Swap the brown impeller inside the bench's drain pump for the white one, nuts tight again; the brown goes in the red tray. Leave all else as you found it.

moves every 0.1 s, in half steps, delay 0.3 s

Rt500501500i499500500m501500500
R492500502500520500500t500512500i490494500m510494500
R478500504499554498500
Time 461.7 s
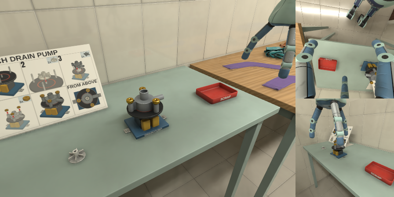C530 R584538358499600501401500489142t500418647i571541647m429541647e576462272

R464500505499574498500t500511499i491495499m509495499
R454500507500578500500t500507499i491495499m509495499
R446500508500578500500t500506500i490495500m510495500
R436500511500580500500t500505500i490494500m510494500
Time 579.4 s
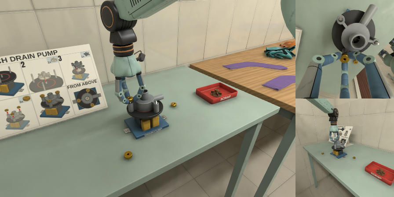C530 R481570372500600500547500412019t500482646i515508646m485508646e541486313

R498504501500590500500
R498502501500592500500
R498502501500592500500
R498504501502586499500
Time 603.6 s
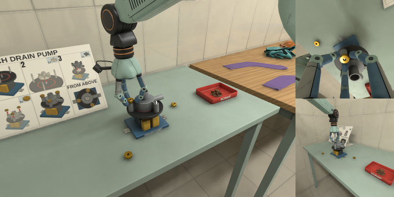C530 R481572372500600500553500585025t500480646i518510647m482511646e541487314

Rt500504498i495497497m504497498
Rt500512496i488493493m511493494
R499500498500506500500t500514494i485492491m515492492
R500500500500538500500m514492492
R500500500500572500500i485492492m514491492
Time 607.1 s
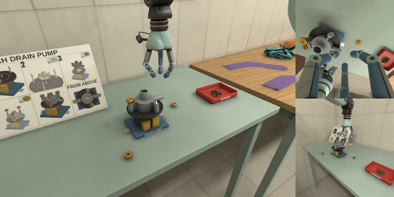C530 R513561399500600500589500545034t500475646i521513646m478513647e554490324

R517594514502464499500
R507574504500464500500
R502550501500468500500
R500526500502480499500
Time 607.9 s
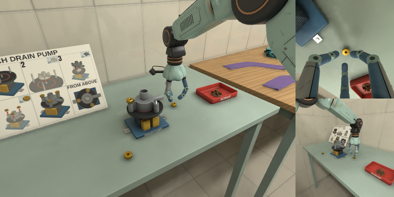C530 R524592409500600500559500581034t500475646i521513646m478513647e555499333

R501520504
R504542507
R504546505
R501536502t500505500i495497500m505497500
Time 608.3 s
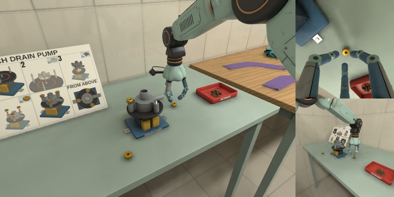C530 R524592409500600500560500580034t500475646i521513646m478513647e555499333

R499520498t500510500i492495500
R500506500t500505500i496497500m505497500
Rt500505500i496497500m505497500
Rt500502499i497498498m503498498
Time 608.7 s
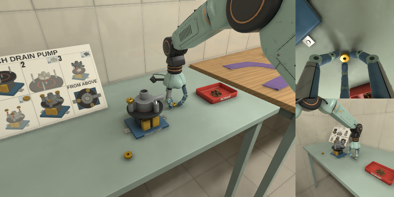C530 R524601410500600500560500580026t500479647i518511647m481511647e554503336

Rt500506497i492496496m507496496
R500498500500498500500t500507496i490495495m509495495
R500478500500488500500t500507497i491495496
R498452499500472500500i492494496
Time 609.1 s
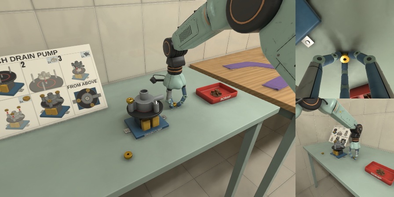C530 R524601410500600500560500580022t500481647i516509647m483510647e554503336

R495430497498444501500
R493412496498416501500
R483400493498404501500t500508496i491493495m510495495
R469392486500402500500t500509496i490493494m511494494
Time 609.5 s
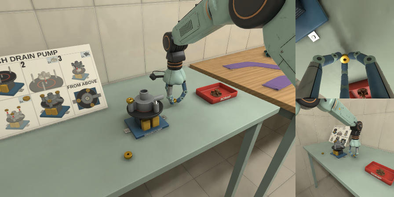C530 R524592409500600500539500592020t500482646i515509646m484509646e555500334

R451402475500400500500i489492494m512494494
R435418465498402501500
R418440458498400501500
R411466453498402501500m511494495
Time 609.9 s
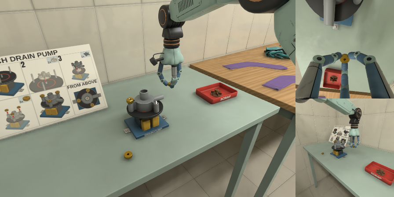C530 R517570406500600501467499595019t500482646i515509646m484509646e553493328

R412482457498400501500
R426496462498400499500
R450508473500402500500
R473514485501410502500
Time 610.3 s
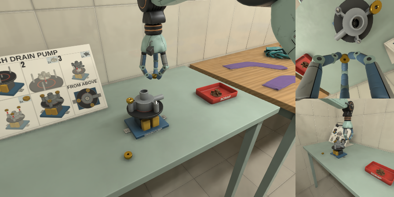C530 R499560396500600500411500546019t500482646i515509646m484509646e546493324

R488508493498444501500
R496502499498480501500
Rt500508497i491493496m509495496
Rt500506498i493494497m507497497
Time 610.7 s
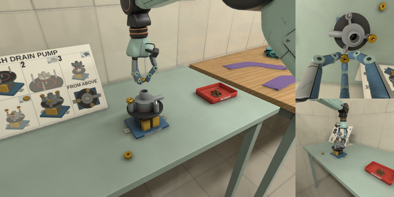C530 R491562392500600500401500486019t500482646i515509646m484509646e543494323

hold
Ri493494496
Rt500507497
hold
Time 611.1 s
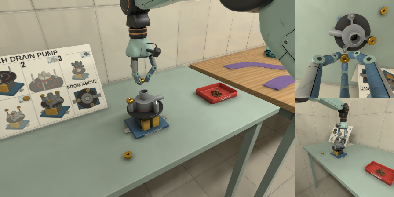C530 R491562392500600500401500485020t500482646i516509646m484509646e543494323

R500502500
R500512500
R499522498
R499526498
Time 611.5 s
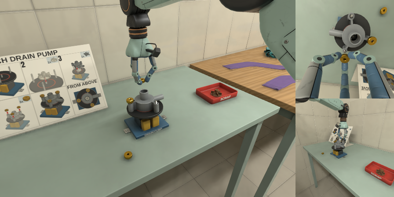C530 R491562392500600500401500485020t500482646i516509646m484509646e543494323

R500524500
R502518499
R500512500
R500510500
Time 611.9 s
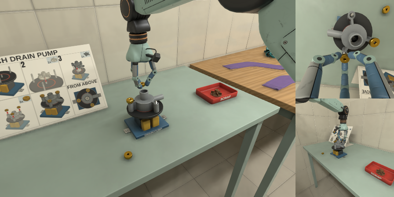C530 R491568392500600500401500485020t500482646i516509646m484509646e542494323

R500510500
R500510500
R500508500500506500500
R500504500502538499500
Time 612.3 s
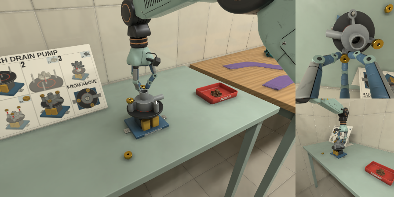C530 R491570392500600500401500485020t500482646i516508646m484509646e542494323

R500502500502572499500t500508496i491495495m508495496
R500502500500590500500t500509496i489495495m509493496
R500502500500592500500t500510495i488494494m510492494
R500502500500592500500m510492495
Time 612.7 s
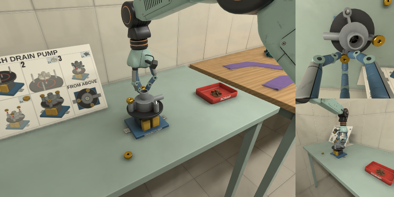C530 R491571392500600500401500513020t500482646i516508646m484510646e542494323

R500502500500586500500t500509496
R500502500500554500500
hold
hold
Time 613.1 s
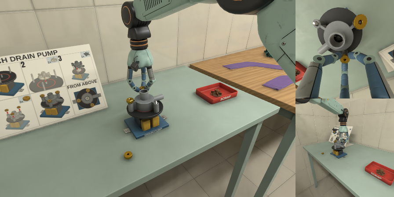C530 R491571392500600500426500568019t500483646i515509646m484509646e542494323

hold
Rt500505498i494497497m506497497
Rt500501500i499500500m501500500
Rt500498500i502501500m498501500
Rt500497500i503501500m497501500
hold
Rt500498500
Rt500498500i501501500
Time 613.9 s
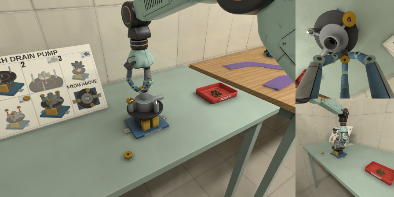C530 R491571392500600500438500578023t500481646i517510646m483510646e542495323

Ri501501500m499501500
R500494500t500498500
R500484500
R499478498
R499476498
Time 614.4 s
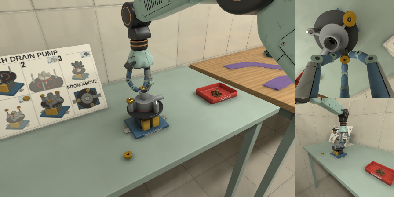C530 R491571392500600500438500578028t500478646i519511646m480511646e542494323

R500482500500476500500
R500492500500432500500
R500498500500402500500t500511500i491495500m510495500
R500500500500392500500t500502500i497498499m503498499
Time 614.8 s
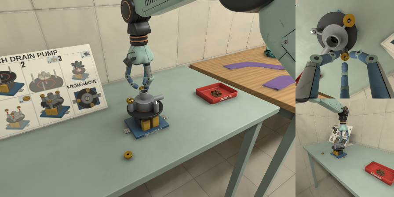C530 R491566392500600500435500576029t500477646i519511646m480511646e543494323

R500500500500388500500t500502500i497499500m503498500
R500500500498392501500t500504500i496498500m504497500
R500500500498390499500t500504501i497499501m503498501
R500500500500392500500t500504500i497498500m504498500
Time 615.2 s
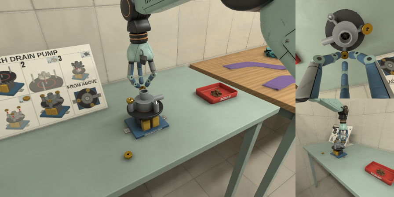C530 R491566392500600500403500524018t500483646i515509646m485509647e543493323

R498500501500390500500m502499499
R500500500500388500500t500505498i494496497m506497497
R500502500500388500500t500502499i498499499m502499499
R500500500498392501500t500504498i495497497m506497497
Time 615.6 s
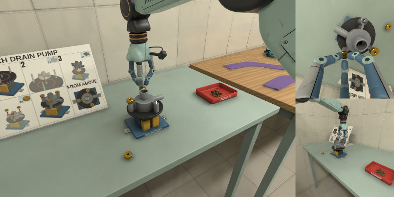C530 R491566392500600500422500437013t500485647i512507647m488507647e543494323

R500498500498390501500t500506497i493496496m508496496
R500500500500390500500t500506497i492495496m508495496
R500502500500416500500
R500500500500460500500t500501500i498499499m502499499
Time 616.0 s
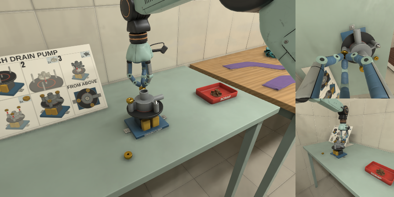C530 R491566392500600500495500400003t500489645i508505644m492505644e543494323

Rt500497502i503502502m498502502
Rt500499501i501501501m500501501
hold
R500506500t500498501i502502502m497502502
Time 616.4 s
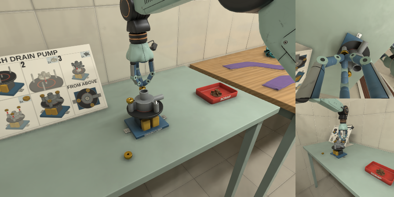C530 R491566392500600500543500410000t500491644i507503644m494503644e542494323

R500518500
R500520500500528500500
R500512500500574500500
R498512501500606500500m498501501
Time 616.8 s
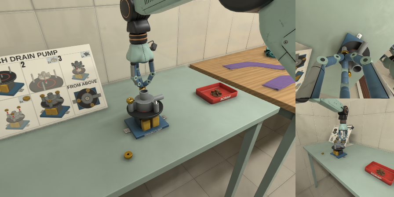C530 R491567392500600500543500410005t500488646i509505646m491505646e542494323

R498512501500620500500i502502501m497502501
R500512500500622500500t500501500
R500512500499622498500m497502502
R500512500499620498500i503503502m497502502
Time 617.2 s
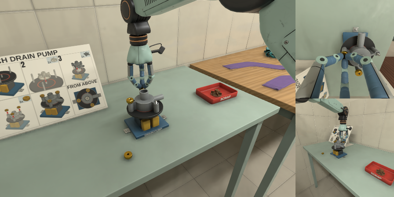C530 R491568392500600500487500401006t500488646i509505646m491505646e543494323

R500512500500618500500t500502499i499500500m500499500
R500512500500622500500t500505498i495498498m505497498
R500512500499620498500
R500510500499618498500
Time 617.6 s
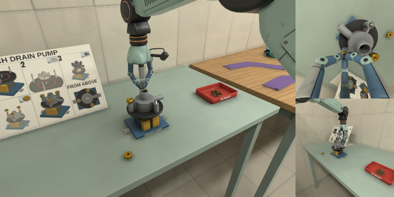C530 R491568392499600501409500459006t500488646i509505645m491506645e543494323

R498510499500618500500
R498510499500622500500
R498510501500622500500i498499499m501499499
R498510501500620500500t500502499i499499500
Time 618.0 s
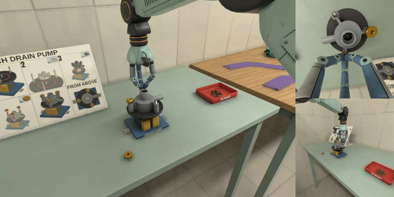C530 R491568392500600501411500545001t500490646i507504644m494504644e543494323

R498510501500622500500t500501499i499500500m499500500
R498510501500620500500i501500500
R498510501502622499500i500499500
R500508500502620499500t500503499i498499499m503498499
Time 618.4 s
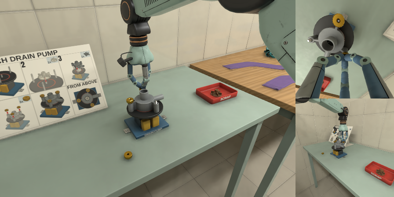C530 R491568392500600500480500598001t500490645i507504644m493504644e542494323

R500508500500620500500t500504499i497498499
R500508500500620500500t500505498i495498498m504497498
R501508502500618500500i494497497m505497497
R501510502500620500500
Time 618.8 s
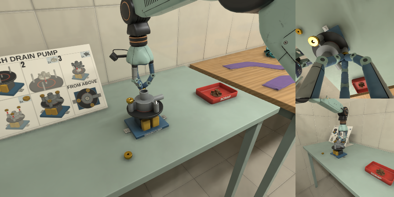C530 R491568392500600500565500576001t500490645i507504644m494504644e542494323

R502508501501620498500t500504498i496498498m503498498
R502508501501620498500t500503499i497499499m502499499
R502508501499618498500
R502502501500594500500
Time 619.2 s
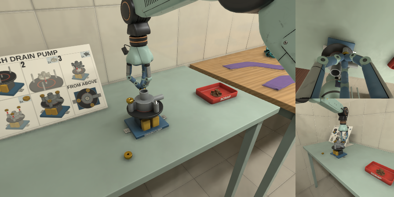C530 R491568392499600500600501497000t500490645i506502644m494503644e542494323

R504494501499546498500
R504490499499488498500t500503498i498500499
R502492499500428500500t500498501i504503503m496503503
R500496500500394500500
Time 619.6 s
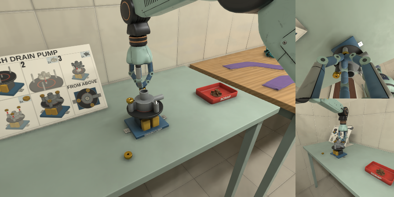C530 R491568392500600500579500438000t500490646i507503644m493503644e542494323

R498500501498382501500
R498500501498382501500
R500500500500380500500
R502500499500380500500i500501500
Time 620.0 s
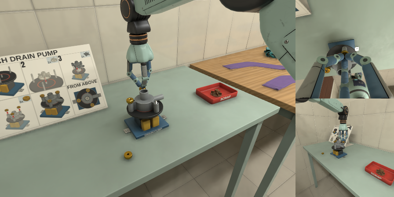C530 R491567392500600500600500502007t500488646i510505647m490505646e542494323

R500500500498382501500
R500500500498382501500
R500500500498380501500
R500500500500382500500
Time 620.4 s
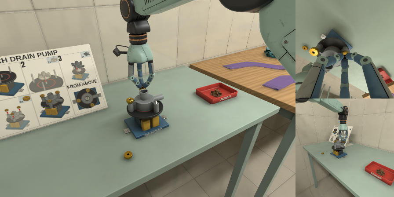C530 R491567392500600500561500580008t500488647i510506647m490506647e542494323

R500500500500380500500
R500500500498384501500
R500500500498382501500
R500500500500380500500
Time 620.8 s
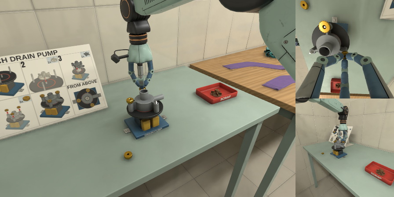C530 R491567392500600500475500597008t500488647i510506647m490506647e543494323

R500500500500380500500
R500500500498384501500
R500500500498382501500
R500500500500382500500
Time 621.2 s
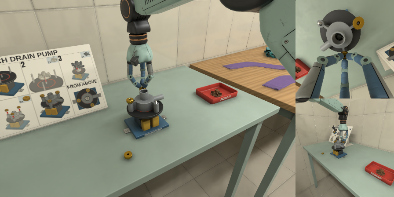C530 R491567392500600500409500541008t500488647i510506647m490506647e543494323

R500500500500380500500
R500500500500380500500
R500500500500380500500
R500500500500380500500
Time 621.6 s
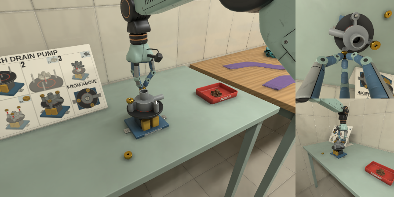C530 R491567392500600500406500465008t500488647i510506647m490506647e543494323

R500500500500382500500
R500500500498382501500
R500500500498382501500
R500502500500408500500
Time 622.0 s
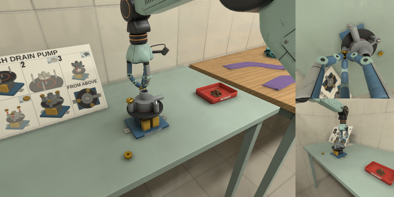C530 R491567392500600500480500402008t500488647i510506647m490506647e543494323

R500500500500454500500
hold
hold
hold
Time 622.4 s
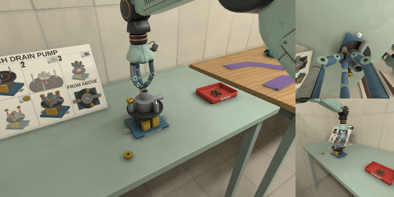C530 R491567392500600500543500410008t500488647i510506647m490506647e542494323

R500512500
R500520500500508500500
R500514500502550499500
R501514502502596499500
R501514502500616500500i501501501
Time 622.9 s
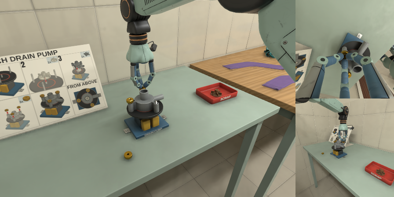C530 R491567392500600500543500410008t500488647i510506647m490506647e542494323

R501514502500620500500
R501514502499618498500
R501514502499620498500
R501514502499622498500i502502501
